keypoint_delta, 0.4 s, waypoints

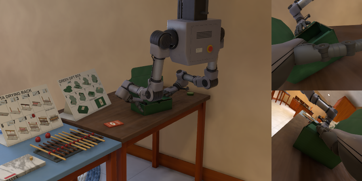R 228 877 2662, -33 91 -25, -75 -41 -52, 31, tips 55 104 74, 30 144 96, 5 156 98, -20 146 96, -44 122 85. L 35 905 2529, 22 97 11, -77 24 -58, 90, tips 115 2 63, 25 -98 127, 5 -107 126, -16 -107 122, -39 -101 104. Base. Camera 1707, 0 28 96, 100 0 0

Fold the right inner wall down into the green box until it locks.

R468527478491496493499498499t500500500i500499501m500497503r500499501l500500500 L503511500509495499484509484t500499500i499503501m500507502r500501500l500500500 B500500500
